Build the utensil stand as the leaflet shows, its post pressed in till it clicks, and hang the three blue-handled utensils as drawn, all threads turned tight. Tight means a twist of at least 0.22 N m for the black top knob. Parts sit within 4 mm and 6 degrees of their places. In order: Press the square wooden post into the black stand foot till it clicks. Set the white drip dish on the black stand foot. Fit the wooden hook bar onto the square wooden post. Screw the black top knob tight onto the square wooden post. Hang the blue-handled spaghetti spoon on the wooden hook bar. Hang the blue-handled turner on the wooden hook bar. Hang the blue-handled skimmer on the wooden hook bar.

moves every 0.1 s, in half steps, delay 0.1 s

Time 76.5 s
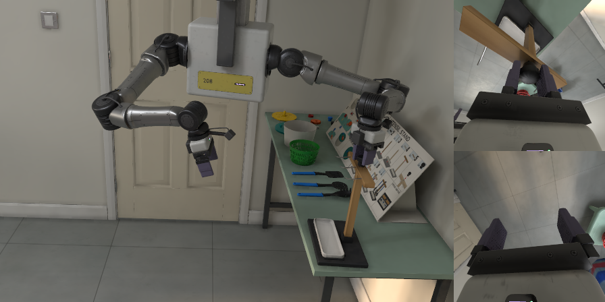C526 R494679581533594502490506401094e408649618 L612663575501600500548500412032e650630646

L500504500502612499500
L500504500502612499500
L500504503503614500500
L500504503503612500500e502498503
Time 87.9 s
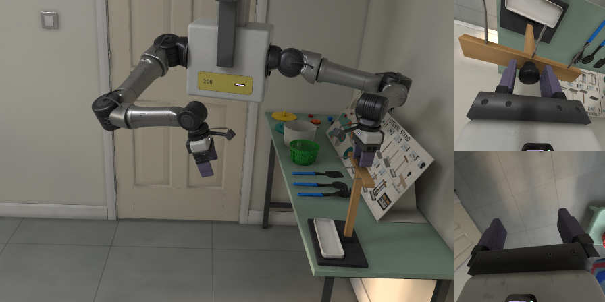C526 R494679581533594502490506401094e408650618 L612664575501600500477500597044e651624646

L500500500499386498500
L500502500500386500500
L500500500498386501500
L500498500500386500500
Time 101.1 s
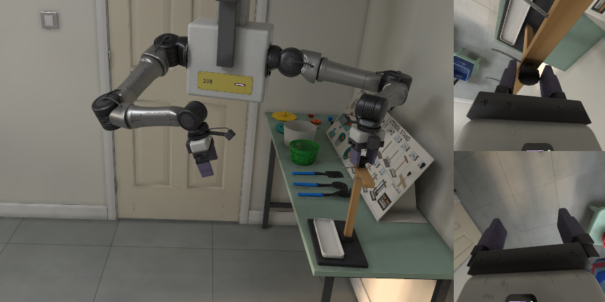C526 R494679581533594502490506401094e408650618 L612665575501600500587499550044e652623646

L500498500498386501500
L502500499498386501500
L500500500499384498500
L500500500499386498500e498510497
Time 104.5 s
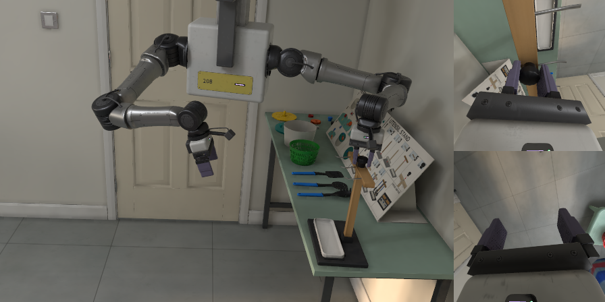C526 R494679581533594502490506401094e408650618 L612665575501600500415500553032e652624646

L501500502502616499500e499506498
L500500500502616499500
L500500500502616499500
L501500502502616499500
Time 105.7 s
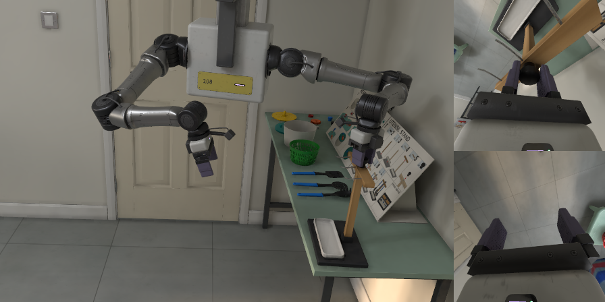C526 R494679581533594502490506401094e408650618 L612665575501600500585500552032e652622646

hold
L501500502500502500516
hold
hold
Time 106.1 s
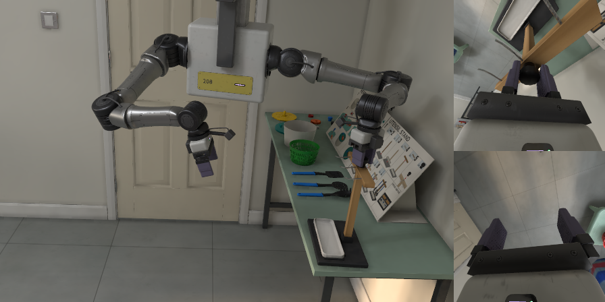C526 R494679581533594502490506401094e408650618 L612665575500600500585500552032e652623646

hold
hold
hold
R499502498500500500460 L500498500
R491510494496494501460 L500486500
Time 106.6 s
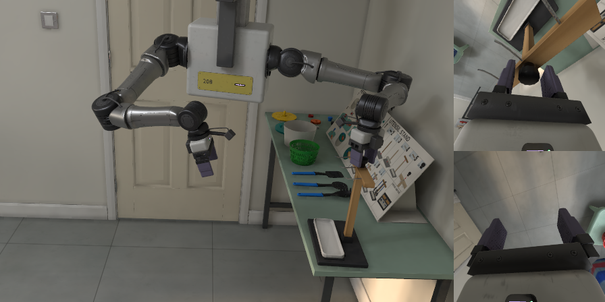C526 R494679581533594502491506401094e408650618 L612665575501600500586499551048e652623646

R479520488490488503460 L499472498
R466530481482476506460 L498460494
R458538477476466511463 L495452484
R456540475471458514500 L492452459501498502500
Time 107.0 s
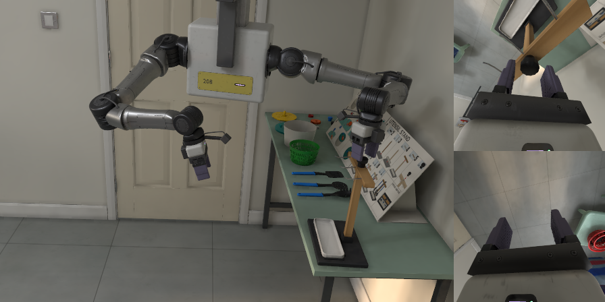C526 R489684578530595497504495400067e405650619 L612658574501600500586500551048e651623645

R456538475469454516500 L488458437e457562425
R458536474472452519500 L485464429e457528422
R460534477473452520500 L487470435499502498500e464498432
R466532481474452522500 L491478452e475490454
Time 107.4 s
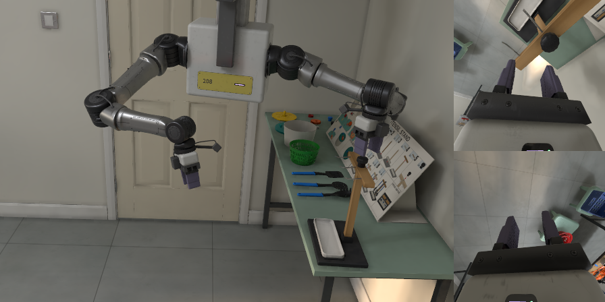C526 R479692573521597485539477411044e400649622 L609649561499600501585500552048e644633631

R464532482475450524500 L493486468500502497500e484484469
R464530479478450524500 L496494485e493492488
R464530479479452526500 Le499500498
R466530481482452529500
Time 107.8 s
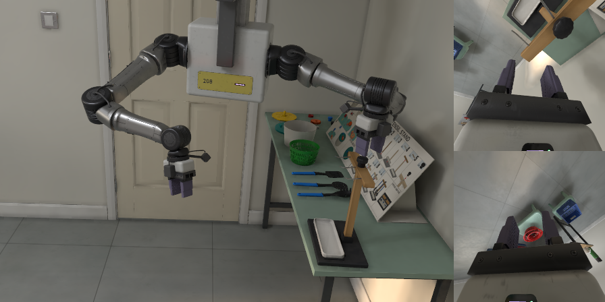C526 R472699568512596473573473437044e397646623 L608646555501600501586499551048e640631624

R464532482483452530500
R462532479484452529500
R460534477487452530500
R460536477487456530500
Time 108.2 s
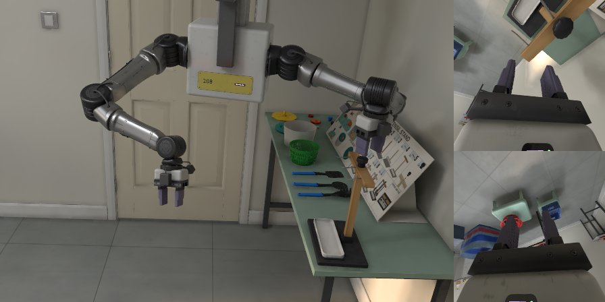C526 R464706564503593464595486471044e396644623 L608646555501600501586499551048e640631624

R460536477489462526500
R465532484495476516500
R473524488498490507500
R485514494
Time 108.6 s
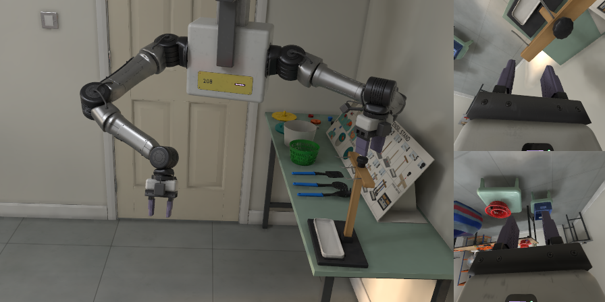C526 R456713559498591458600500494044e395643623 L608646555501600501586499551048e640631624

hold
R500500500
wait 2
B500499503
B501498509
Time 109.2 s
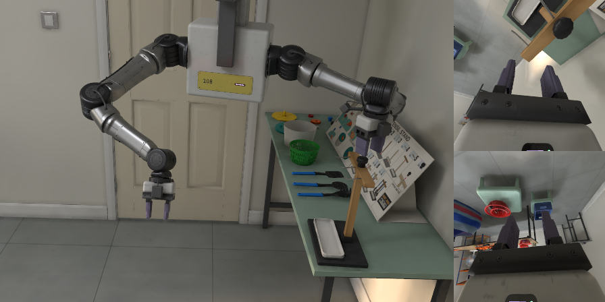C526 R455715558498591458600500495044e394644624 L609646555501600501586499551048e640631624

B501497516
B500496523
B501495530
B502494536
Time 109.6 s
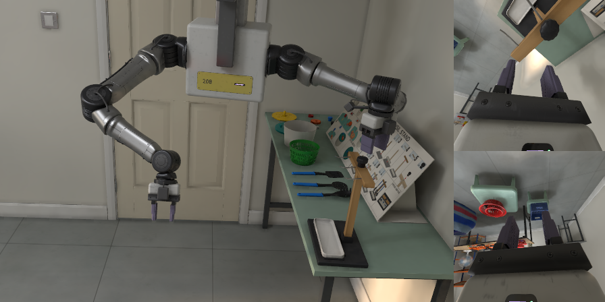C526 R461715556500591458600500500044e396644619 L614646561501600501583499555048e642631630

B501492542
B501491547
B501489553
B500488558
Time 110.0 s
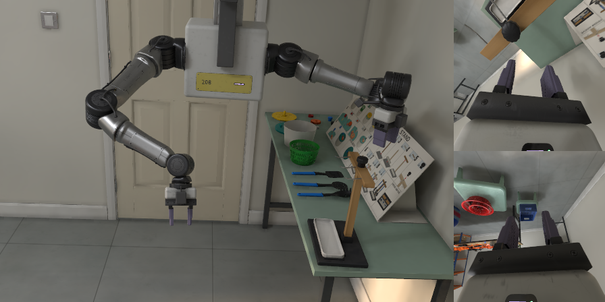C526 R476715551506591458599500514044e403644605 L628646577501600501575499566048e645631647

B500487563
B500485567
B499484571
B498483574
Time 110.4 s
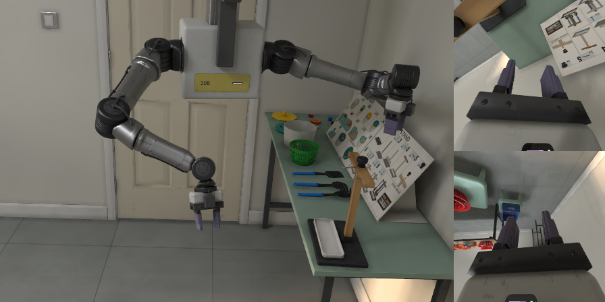C526 R498715548514591460595500533044e416644588 L642646603501600501561499579048e646631675

B496482577
B495481580
B494480582
B492480583
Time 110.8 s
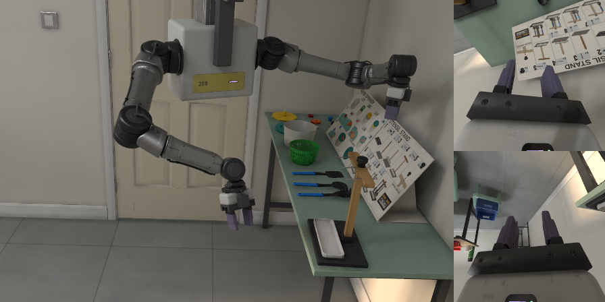C526 R524715553523591464584500554044e435644572 L651646640500600501540499592048e638631709

B491481584
B490481585
B489482584
B487483584
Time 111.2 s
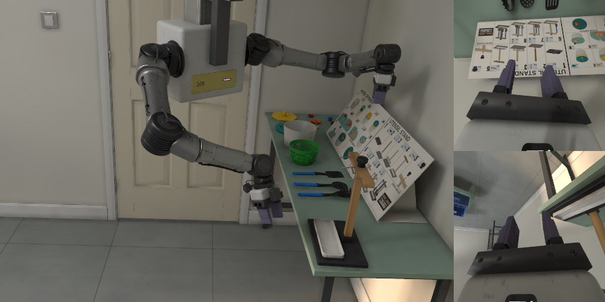C526 R552715569532591472565500576044e464644561 L649646688500600501513499599048e614631755

B486484583
B486485581
B486487578
L500500497 B486488575
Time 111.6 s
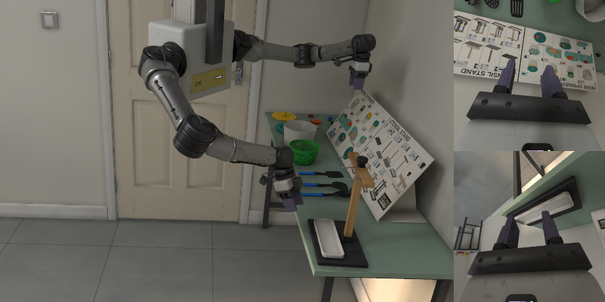C526 R569715588537591480547500588044e482644561 L638646726500600501491499600048e593631780

B487489572
B487492568
B487494565
B488494560
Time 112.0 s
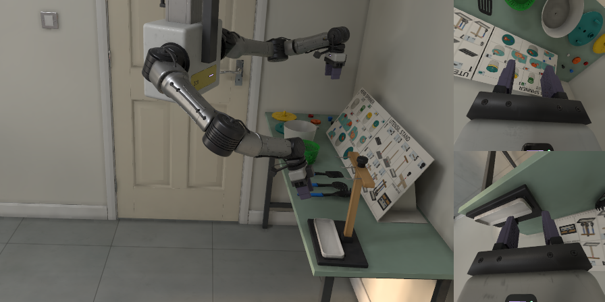C526 R583715615541591489525500597044e508644568 L617646765500600501467499595048e556631809

B489494555
B490496549
B492497544
B493498538
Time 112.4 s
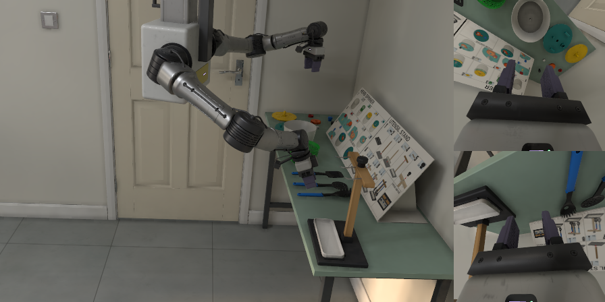C526 R588715632542591495512500599044e518644575 L601646785500600501455499589048e538631820

B494499532
B496499525
B497499519
B498499512
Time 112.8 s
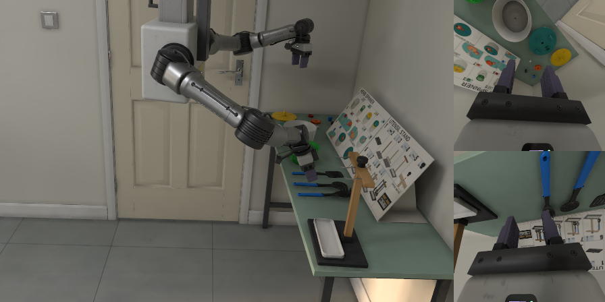C526 R591715644542591499502500600044e527644581 L590646798499600501447499585048e522631827

B499500506
hold
hold
hold
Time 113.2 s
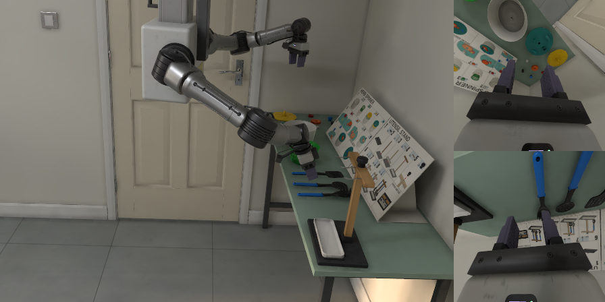C526 R592715647542591500501500600044e529644583 L588646800499600501445499584048e518631828

hold
hold
hold
hold
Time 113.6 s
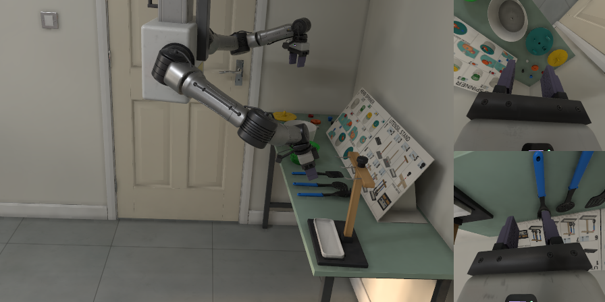C526 R592715646542591500501500600044e529644583 L588646800499600501445499584048e518631828

R504510509500498500500
R510522523500496500500
R514540535500492500500
R519554538500492500500
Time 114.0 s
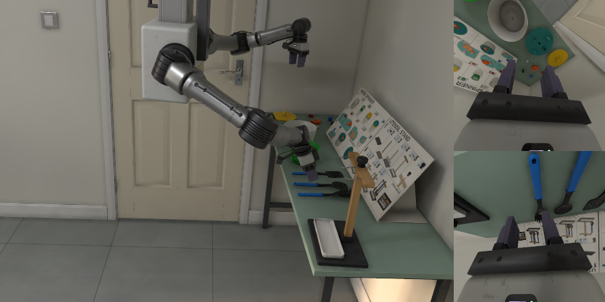C526 R593719651542591501498500600044e531646588 L588646800499600501445499584048e518631828

R523564528500494500500
R525566514
R522562503
R520552500500500500460
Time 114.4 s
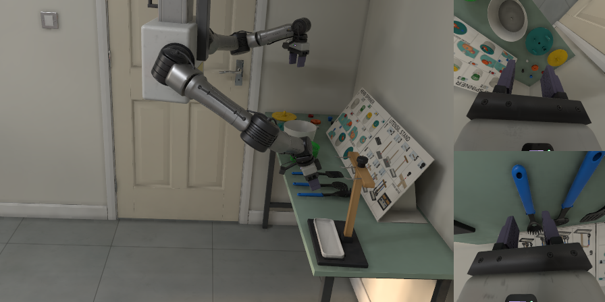C526 R598732655542591502495500600044e532652596 L588646800499600501445499584048e518631828

R516536501500500500460
R510522500500500500460
R504512499
R502504499500500500463
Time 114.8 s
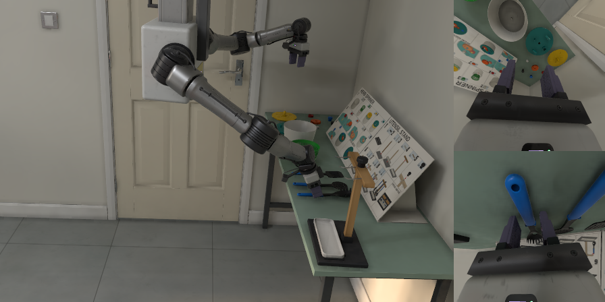C526 R601739655542591502495500600028e533657602 L588646800499600501445499584048e518631828

hold
hold
hold
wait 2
R500486500
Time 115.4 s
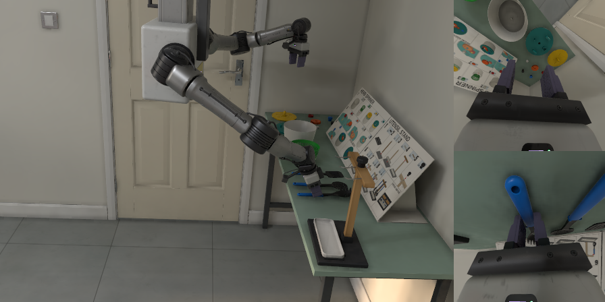C526 R601739655542591502495500600018e533657602 L588646800499600501445499584048e518631828

R502470499503502500500
R506456495515506504500
R508452494530508510500
R507450492544512515500
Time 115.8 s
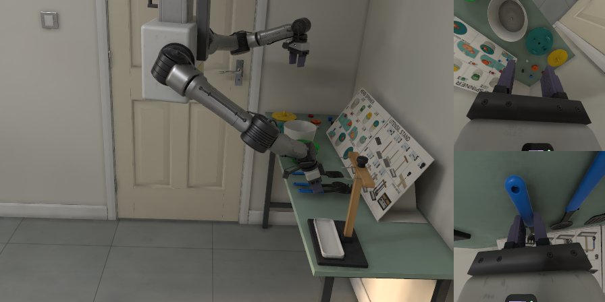C526 R601734654541591506497495600018e533654599 L588646800499600501445499584048e518631828

R504450489550518517500
R501454484555522517500
R500458483555522517500
R498462481555524514500
